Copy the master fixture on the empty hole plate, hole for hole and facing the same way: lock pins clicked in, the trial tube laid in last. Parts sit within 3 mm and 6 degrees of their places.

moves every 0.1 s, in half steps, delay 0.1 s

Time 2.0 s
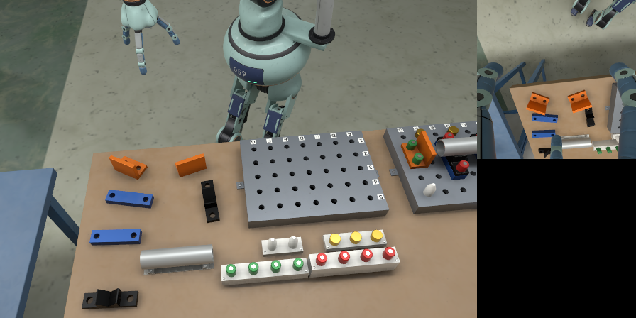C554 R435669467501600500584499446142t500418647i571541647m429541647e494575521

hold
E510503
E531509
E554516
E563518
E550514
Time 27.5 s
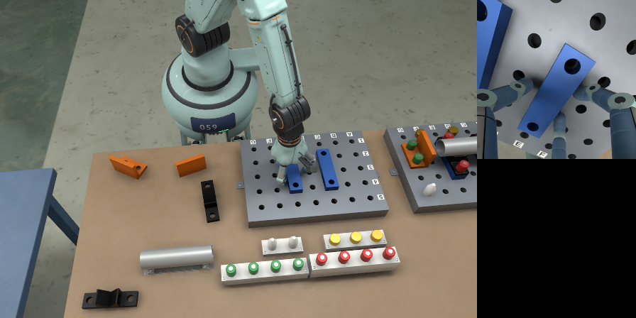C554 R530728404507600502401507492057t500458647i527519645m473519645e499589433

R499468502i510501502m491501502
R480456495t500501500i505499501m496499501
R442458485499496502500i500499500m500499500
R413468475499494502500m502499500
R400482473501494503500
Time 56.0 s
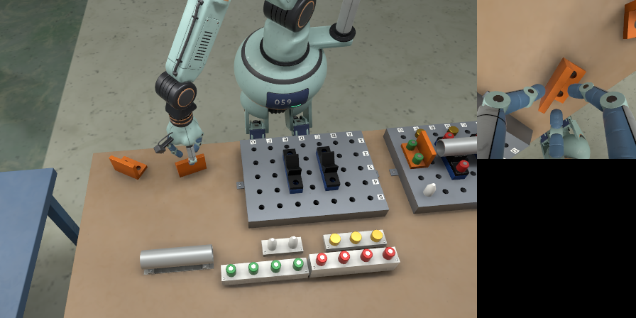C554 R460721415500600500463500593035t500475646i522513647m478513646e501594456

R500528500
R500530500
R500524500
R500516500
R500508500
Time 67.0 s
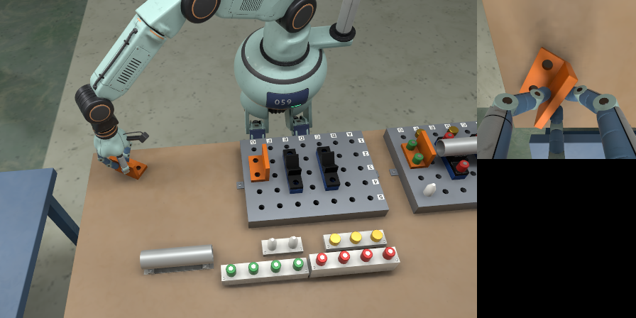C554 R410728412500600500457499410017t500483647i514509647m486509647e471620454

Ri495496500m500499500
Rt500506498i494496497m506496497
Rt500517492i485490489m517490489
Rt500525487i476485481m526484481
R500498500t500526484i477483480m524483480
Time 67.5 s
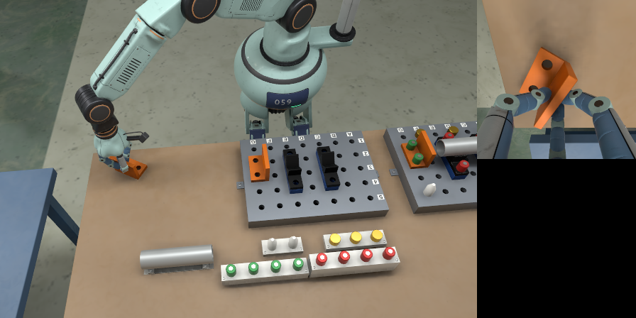C554 R410728412500600500457500410007t500485646i506507644m494507644e471621454

R500496500t500526484i480483482m519483483
R505484498501498498500i481483483m518483484
R515466494t500524485i481482483m518482484
R535454483500496500500i478484481m521484482
R563452469500492500500
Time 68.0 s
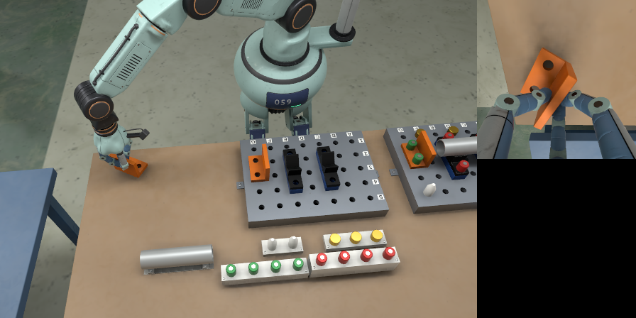C554 R413722410500600500459500409006t500485646i506507644m495507644e475616454

R583454460500492500500
R591460457500492500500
R592466456501490498500
R594470457501490498500
R595474458500492500500
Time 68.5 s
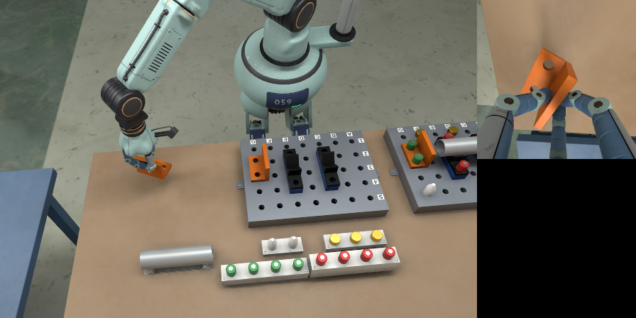C554 R438712399500600500467500406006t500485646i506507644m495507644e491604451

R595476458500492500500
R598478457501490498500
R597480458501490498500
R600482462501492498500
R599484464499492497500
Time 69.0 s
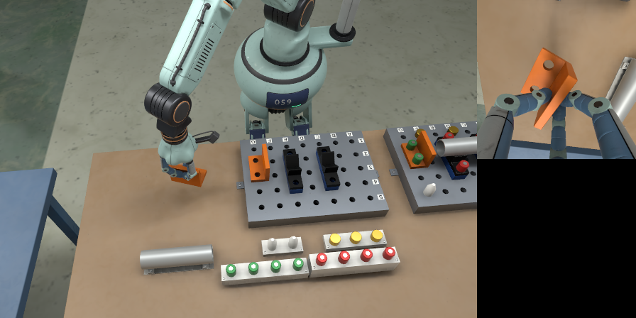C554 R466707388499600501475500403006t500485646i506507644m495507644e506597450

R598484466498490499500
R599484467500490500500
R603484469501492498500
R604488471501492498500
R602488475499490497500
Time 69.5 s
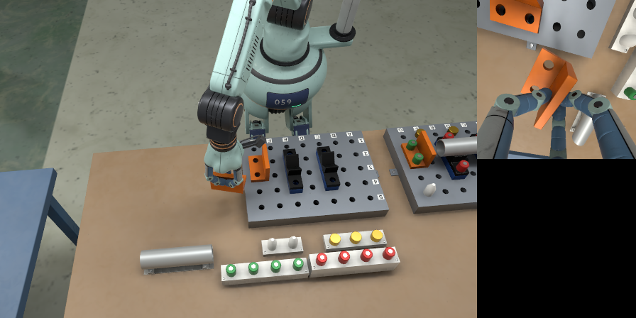C554 R494703380499600500483500401006t500485646i506507644m495507644e519593449

R605490477499490497500
R606490480500492500500
R607492482500492500500
R606494484499490497500
R608496488499490497500t500524486
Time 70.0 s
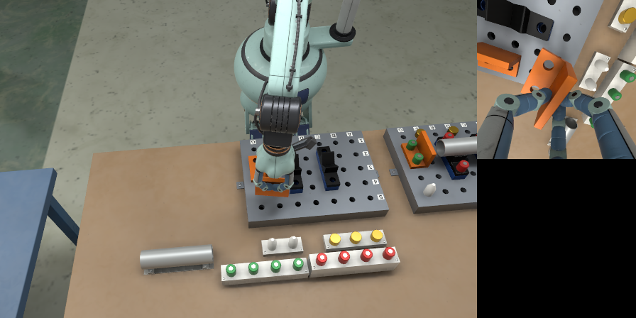C554 R523701376499600500492500400006t500485646i506507644m495507644e531592449

R606496491501492498500
R608498492501490498500
R605502493500490500500
R608506497500492500500
R604510499499492497500
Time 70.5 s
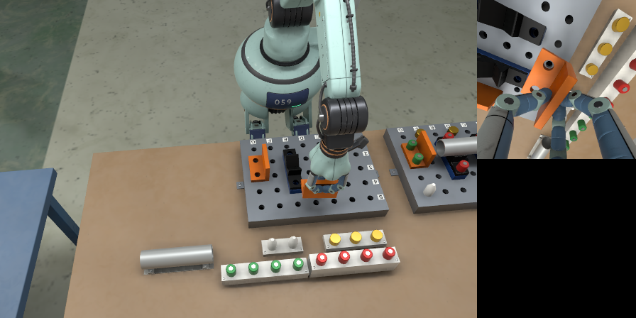C554 R553702375499600500501500400006t500485646i506507644m495507644e542593448

R606514500499490497500
R603526501501490498500
R594538500501492498500
R572546499500492500500
R539546499498494499500
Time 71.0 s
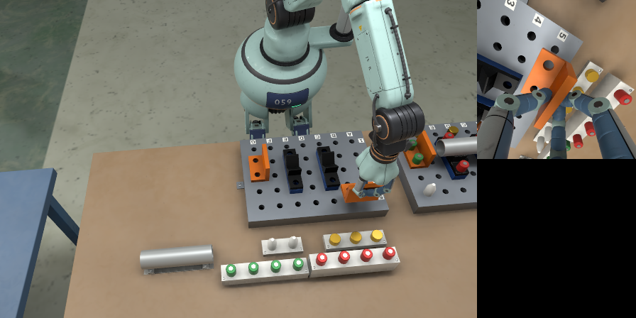C554 R578710375499600501509501400006t500485646i505507644m495507644e554600443

R513534501
R502514501
hold
hold
R497504498506502501500
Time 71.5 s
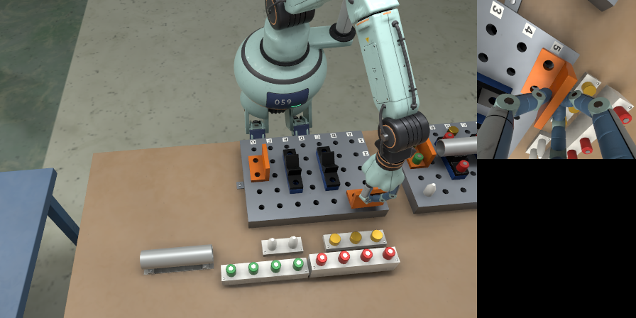C554 R580715375500600500510500401006t500485646i505507644m495507644e555602442

R495510497510504503500
R497512498
R500510500
R499508502
R500504500
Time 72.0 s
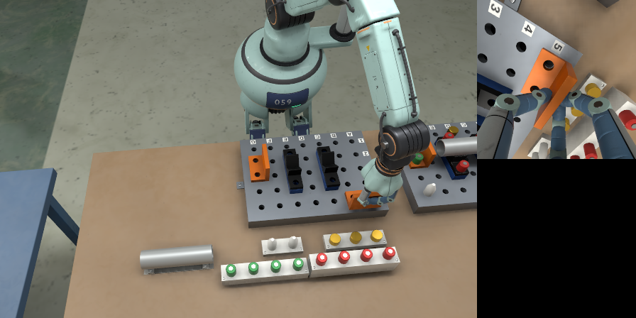C554 R580718375498600504508504400006t500485646i505507644m495507644e556605439

R500500500
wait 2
R500500500t500513494i488491492m511491492
Rt500501500i499500500m501500500
Rt500498500i502501500m498501500
Rt500496500i503502500m497502500
Rt500492499i509504500m491504500
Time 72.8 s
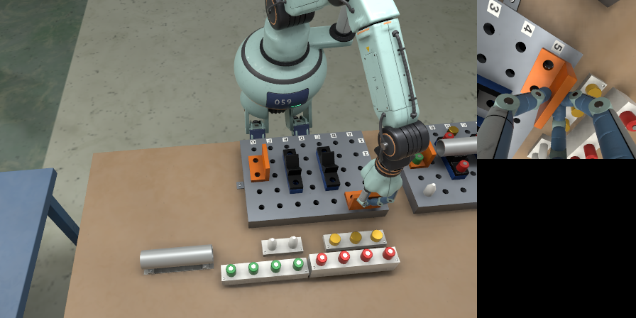C554 R580718375498600504508504400010t500483647i507509645m493509644e556605439

Rt500491499i511504501m488504501
Rt500496500i511503502m489503502
Ri507501502m493501502
R500490500
R500472500
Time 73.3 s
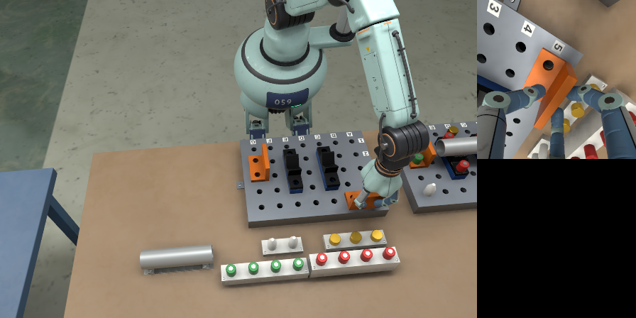C554 R580718375498600504508504400031t500475647i520512646m481512646e556604439

R500452500
R500438500
R500436500
R500448500
R500466500
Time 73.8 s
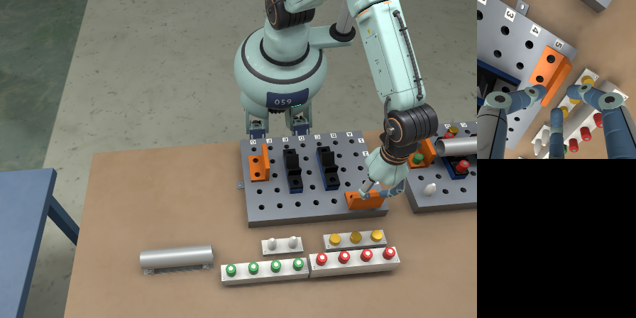C554 R580704375498600504508504400031t500476647i520512647m480512646e554598444

R500486500
hold
hold
B501499500
B508495500
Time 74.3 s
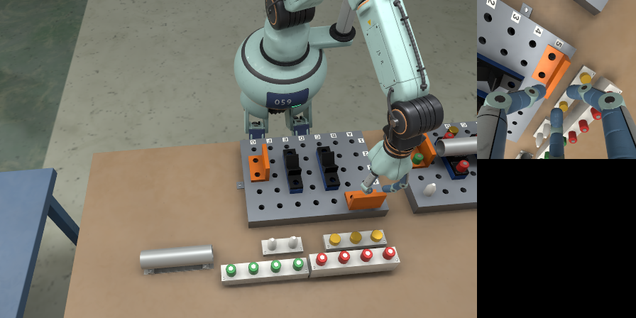C554 R580701375498600504508504400031t500476647i520512647m480512646e554598445

B521487499
B533480498
B537478498
R497502496 B532481499
B519488500
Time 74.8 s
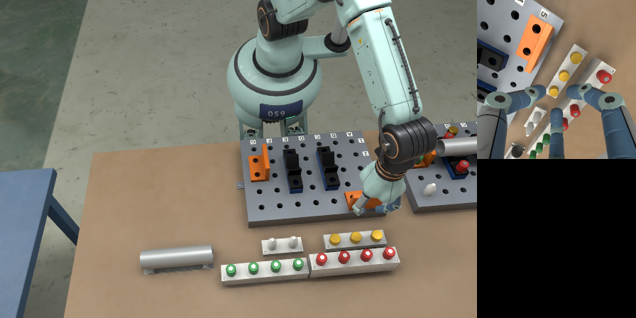C554 R571701357499600504508504400031t500476647i520512647m480512646e546598428

hold
hold
hold
hold
hold
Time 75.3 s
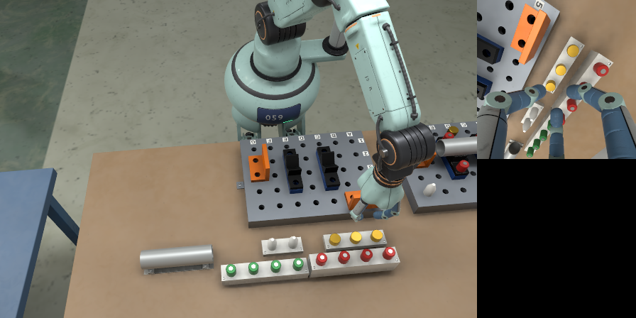C554 R571701357498600504508504400031t500476647i520512647m480512646e545598427

hold
hold
R501514482t500497500i503502500m497502500
R505532459498498499500
R507550438497498498500i503501500
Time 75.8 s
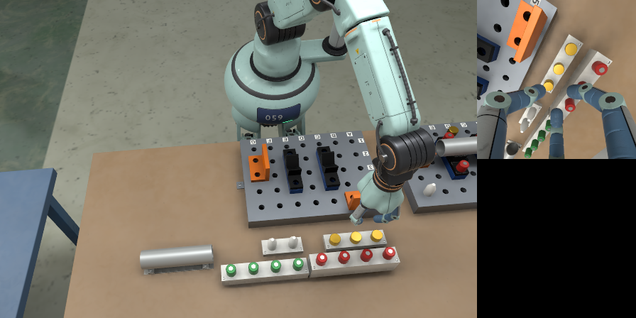C554 R571704353499600504508504400036t500474647i522513647m478513646e546602423

R508562429494498499500
R505564441494498499500
R505562459
R503554479
R501542494
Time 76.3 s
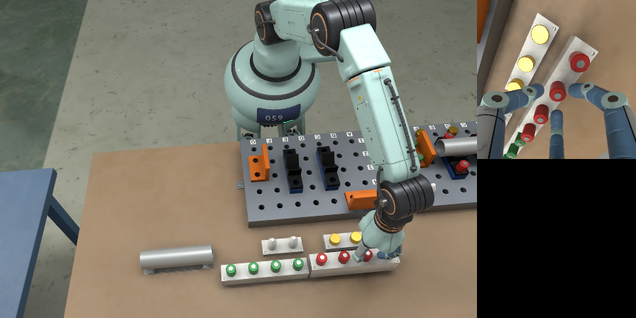C554 R573720339499600501510501400038t500473647i523513647m477514646e548618412

R500522500
R499508502498500499500
hold
hold
Rt500506500i495498500m504497500
R499500502498498499500t500510500m508495500
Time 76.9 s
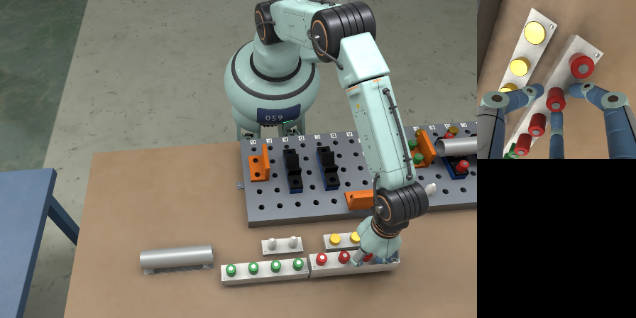C554 R573723339500600500510500400038t500473647i523513647m477514646e549618411

Rt500505500i495497500
R497500501500500500500t500505500i495497500m504497500
Ri495497500m503498500
Rt500505498i495497497m505497497
Rt500509495i490494494m510494494
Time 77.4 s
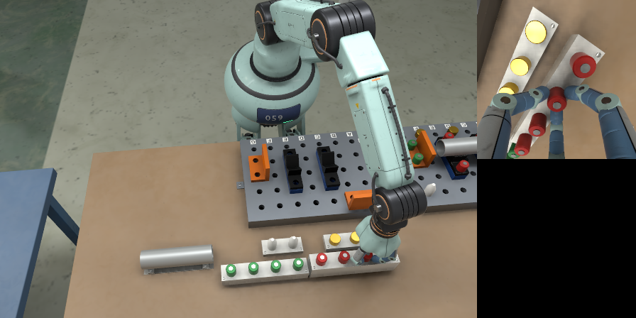C554 R572723340500600500510500401022t500481647i517510647m484509647e548618412

Rt500509495i490494494m511493494
Rt500508496m509494495
Rt500509496i490494494m511494494
R502496501t500510496i489493494m512493494
R500492500i488493494
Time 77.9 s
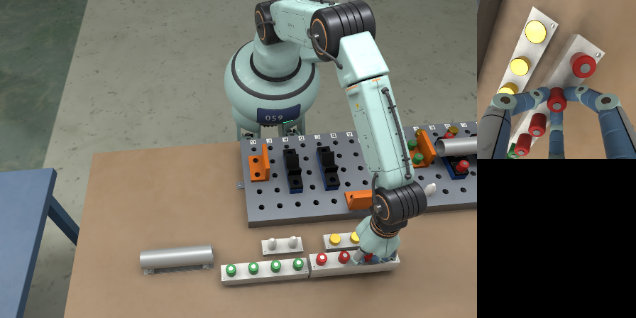C554 R572724340500600500510500401020t500482646i516510646m485509645e548618412

R500474500t500511495
R500456500
R500440500
R500434504t500511495i487491493m514492493
R497426517t500513494i485490491m515491491
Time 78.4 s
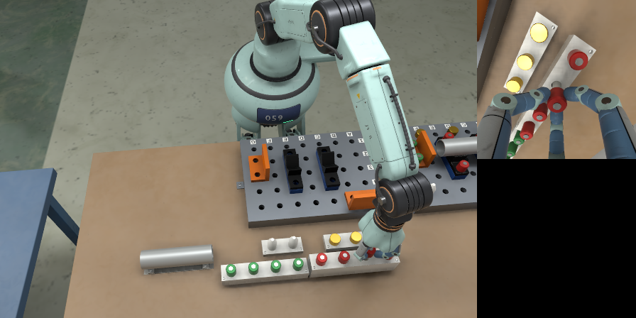C554 R572713340500600499510499401019t500483646i516510646m485509646e547612415

R494422536i484490491m516490491
R490428563
R486444586
R484460599
R483470603
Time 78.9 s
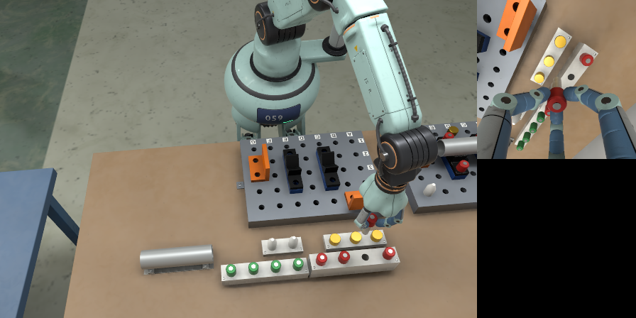C554 R569695355500600499510499401019t500483646i516509646m486509645e542592432

R482478605
R481482607i485491492m515491492
R481488607
R481494607
R482498609
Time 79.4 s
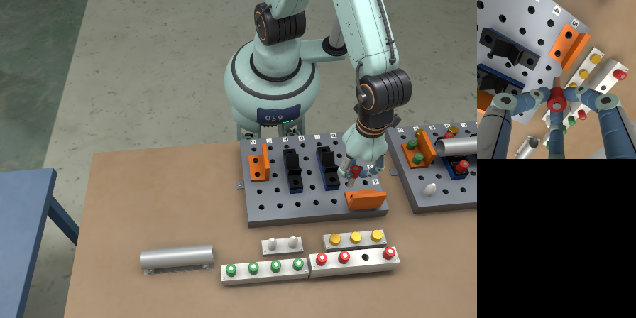C554 R564690384500600499510499401019t500483646i516509646m486509646e536578454

R482504609
R482512605
R483522603
R485536583
R490548559
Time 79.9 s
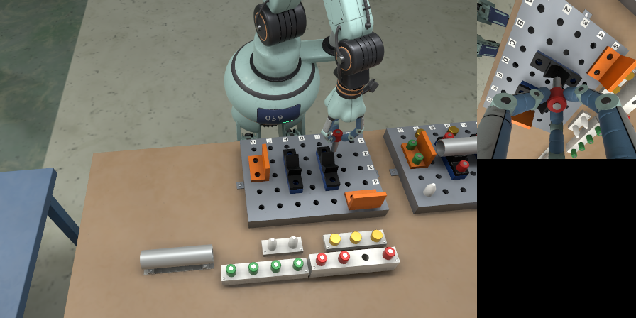C554 R558694413500600499510499401019t500483646i516509646m486509646e530572472

R495550529
R500542509
R500524500i486491492
R500506500
hold
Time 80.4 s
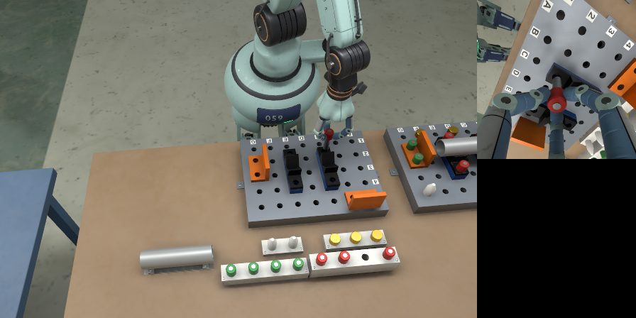C554 R557704418500600500510500401019t500483646i516509646m486509646e532574467

hold
R500506500502500501500
R500514500503500502500
R500518500
R500518500
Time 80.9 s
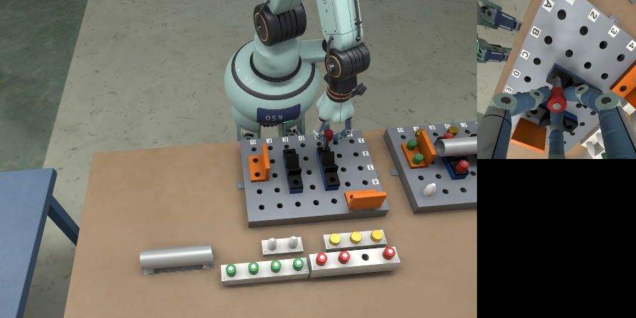C554 R557706419499600501510501401019t500483646i516509646m486509646e533574464

R500520500
R499524502
R500524500
R500522500
R500522500
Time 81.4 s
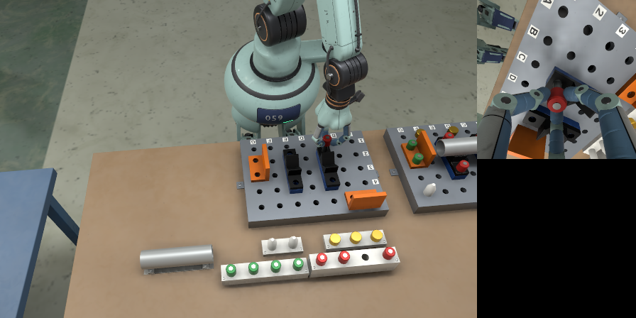C554 R557712419499600501510501401019t500483646i516509646m486509646e535576459

R500524500
R500524500
R500528500
R500528500i486490492m515490491
R500528500
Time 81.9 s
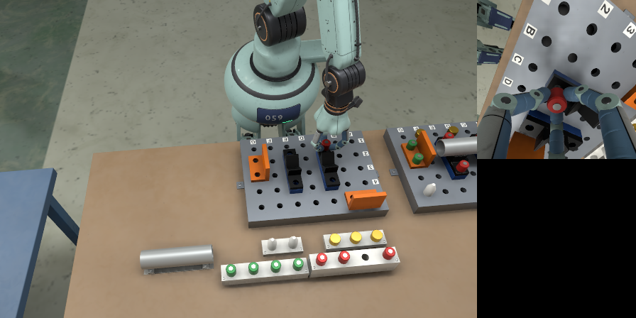C554 R557717419499600501510501401019t500483646i516509645m486509645e538579454

R500524500
R500520500t500514493i485490492
hold
Ri483490490m517490490
Rt500515492i482489489m518489489
Rt500516492i481489489
R500510500i480489488m519489488
R500504500t500518491i479488487m521488487
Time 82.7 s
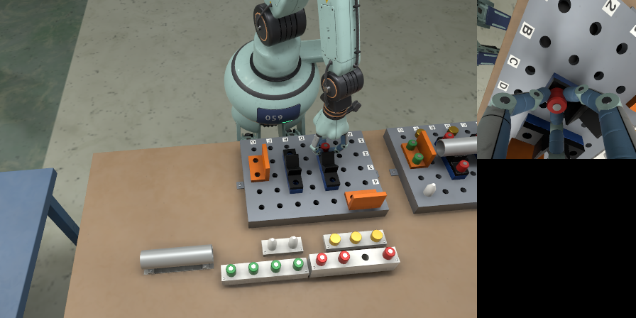C554 R557720419499600501510501401018t500483645i516509645m486508645e538580452

R500496500
R500496500
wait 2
Rt500509496i489493494m511493494
Rt500500499i499500500m501500500
Rt500498500i502501500m498501500
Rt500496500i503502500m497502500
Rt500494500i505503500m494504500
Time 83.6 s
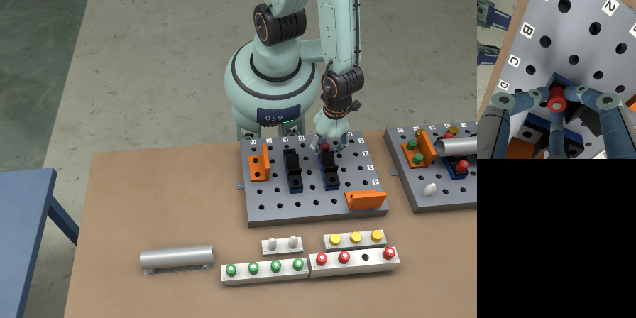C554 R557719419499600501510501401023t500480646i518510646m484510646e538579453

Rt500493501i506503501m493504501
Ri504502501
hold
R500490500
R500468500
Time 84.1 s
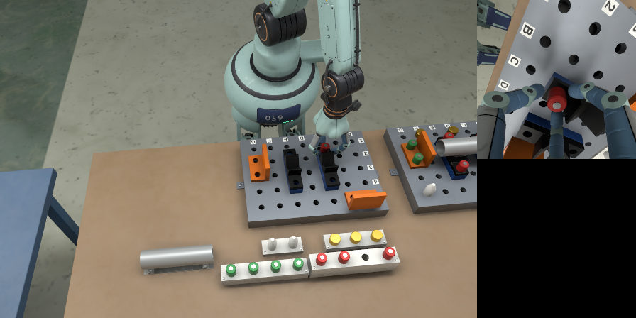C554 R557719419499600501510501401037t500473647i523513646m477514646e538579453

R506454481
R518452448
R528462422
R532474406
R535484400
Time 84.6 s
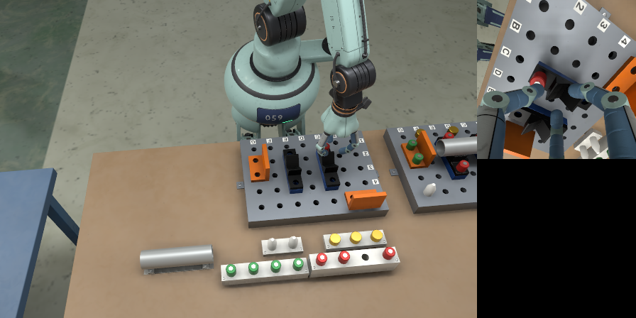C554 R561708406499600501510501401037t500473647i523513646m477514646e538579453

R535490400
R535494400
R534498398498500499500
R533502400
R535506400
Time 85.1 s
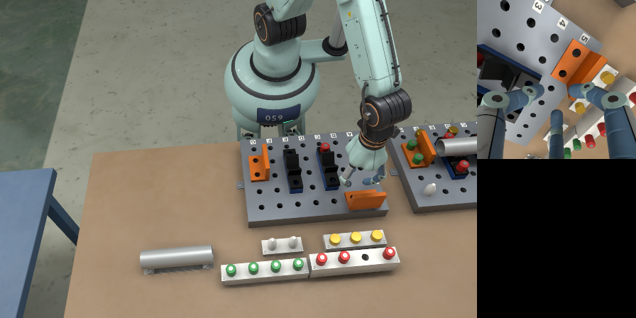C554 R572706378499600502510502401037t500473647i523513646m477514646e545590437

R535508400
R532512401
R532520401496500500500
R533530404
R529540420
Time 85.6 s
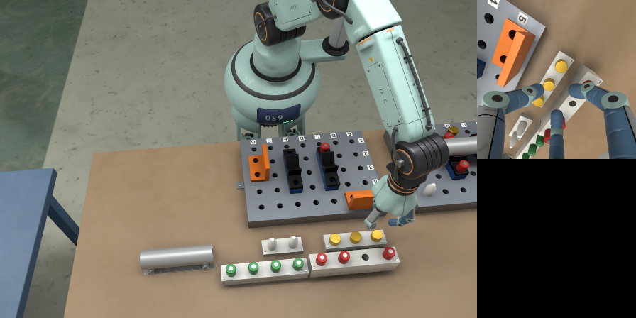C554 R582710351499600501510501401037t500473647i523513646m477514646e552609419

R519552446
R509554471
R503546490
R501532498
hold
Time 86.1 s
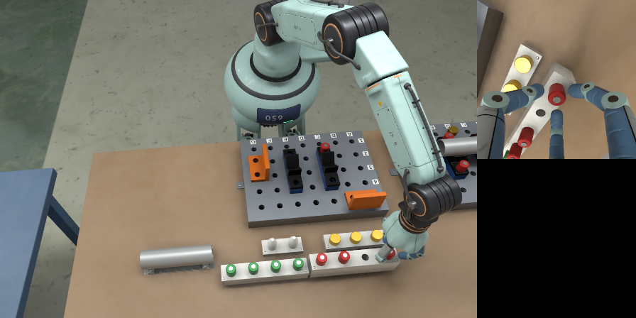C554 R586722341499600500510500401037t500473647i523513646m477514646e555621412

hold
hold
hold
R500502500501500498500t500506500i495497500m505497500
Rt500503499i497498499m503498499
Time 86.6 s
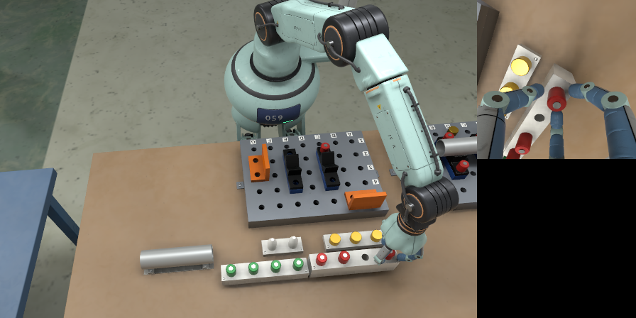C554 R586723341500600500510500401036t500474647i522513646m478513646e555622412

R498502499t500511496i487493495m513492495
Rt500505500i496498500m504497500
Rt500502501
Rt500502499i496498498m504498498
Rt500512493i484491490m516491490
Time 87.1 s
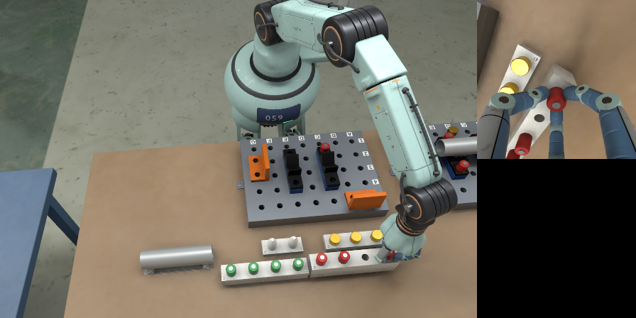C554 R586723341500600500510500401022t500480646i517510646m484509646e555622412

Rt500519489i475485483m525486483
Rt500519490
Ri476486484m524487484
R500498500t500519490
R500492500
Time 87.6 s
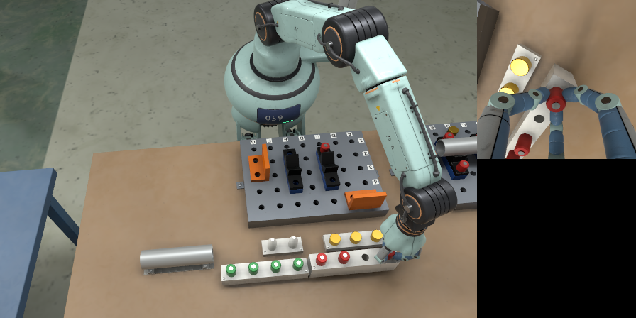C554 R586724341500600500510500401018t500482645i515509644m486508644e555622412

R500474500
R500456500
R502442501
R498434503
R489428515
